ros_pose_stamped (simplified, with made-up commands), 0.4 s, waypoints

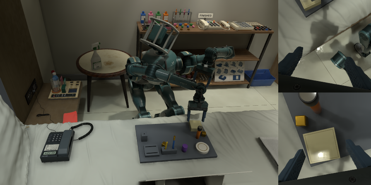R 547 48 662, 25 -8 -96, -31 -95 0, 83. L 374 152 809, 14 -21 -97, -83 -56 0, 85. Base. Camera 1333 -616 1547, -76 27 -59, 31 95 4
right_pose: {position: {x: 0.5475, y: 0.0485, z: 0.6617}, orientation: {x: 0.979, y: -0.153, z: 0.131, w: 0.022}}
right_gripper: {position: 0.0826}
left_pose: {position: {x: 0.3742, y: 0.1525, z: 0.8093}, orientation: {x: 0.877, y: -0.464, z: 0.111, w: 0.061}}
left_gripper: {position: 0.0855}
base: {forward: 0.0000, left: 0.0000, turn_left: 0.000}

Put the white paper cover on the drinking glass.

right_pose: {position: {x: 0.5536, y: 0.0550, z: 0.6572}, orientation: {x: 0.979, y: -0.153, z: 0.134, w: 0.020}}
left_pose: {position: {x: 0.3741, y: 0.1524, z: 0.8094}, orientation: {x: 0.877, y: -0.464, z: 0.111, w: 0.061}}
base: {forward: 0.0000, left: -0.0001, turn_left: 0.000}
